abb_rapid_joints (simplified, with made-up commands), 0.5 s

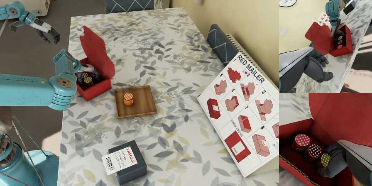R joints 63 11 -87 81 24 -72 79, 519 -7 33, -5 0 -100, 100 0 -5, 52, tips 16 13 124, 21 80 125, 4 80 125. L joints 23 59 -23 116 66 -54 -20, 473 265 162, 22 0 -98, -63 77 -14, 30, tips 15 -24 124, 21 -69 125, 4 -69 125. Torso joints 319. Base. Camera 197 -862 831, 43 55 -71, 78 -62 -1
T_ROB_R: MoveAbsJ [62.6,11.5,-86.7,80.7,23.7,-72.0,78.9], v10, fine, tool0;
T_ROB_R: g_MoveTo 51.8;
T_ROB_R: Set_thumb [15.6,13.3,124.4];
T_ROB_R: Set_index [20.8,80.2,125.2];
T_ROB_R: Set_middle [3.8,79.9,124.8];
T_ROB_L: MoveAbsJ [23.2,58.6,-22.8,116.2,66.3,-54.1,-20.0], v10, fine, tool0;
T_ROB_L: g_MoveTo 30.2;
T_ROB_L: Set_thumb [15.1,-24.0,124.0];
T_ROB_L: Set_index [21.0,-69.1,124.9];
T_ROB_L: Set_middle [4.0,-69.3,125.1];
Set_torso [318.9];
Set_base [0.0,0.0,0.0];

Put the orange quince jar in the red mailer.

T_ROB_R: MoveAbsJ [68.0,17.5,-83.3,93.2,29.6,-80.4,77.4], v150, fine, tool0;
T_ROB_R: g_MoveTo 59.5;
T_ROB_R: Set_thumb [15.6,9.8,124.4];
T_ROB_R: Set_index [20.8,83.7,125.2];
T_ROB_R: Set_middle [3.8,83.4,124.8];
T_ROB_L: MoveAbsJ [23.3,58.5,-22.9,116.2,66.2,-54.2,-19.9], v10, fine, tool0;
T_ROB_L: g_MoveTo 30.5;
T_ROB_L: Set_thumb [15.6,-23.9,123.8];
T_ROB_L: Set_index [21.0,-69.2,124.9];
T_ROB_L: Set_middle [4.0,-68.8,125.0];
Set_base [0.1,0.2,0.0];
